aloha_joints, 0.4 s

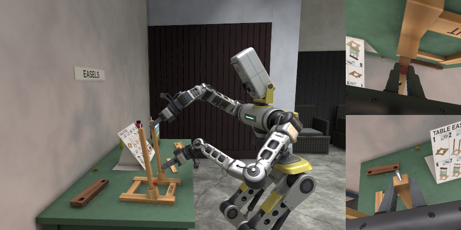R joints 119 -6 -115 59 77 -75 87, 637 1 986, 74 -26 -63, -35 -94 -1, 23. L joints 47 22 -57 100 14 -63 45, 581 25 778, 79 -28 -54, 33 94 0, 14. Torso joints 249. Base. Camera 749 1114 1198, -19 -97 -14, -98 19 -1
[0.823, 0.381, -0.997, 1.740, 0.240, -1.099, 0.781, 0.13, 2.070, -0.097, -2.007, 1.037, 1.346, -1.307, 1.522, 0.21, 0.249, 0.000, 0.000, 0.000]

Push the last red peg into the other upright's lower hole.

[0.822, 0.382, -0.996, 1.744, 0.238, -1.101, 0.781, 0.38, 2.071, -0.096, -2.003, 1.042, 1.343, -1.311, 1.524, 0.50, 0.249, 0.000, 0.000, 0.000]
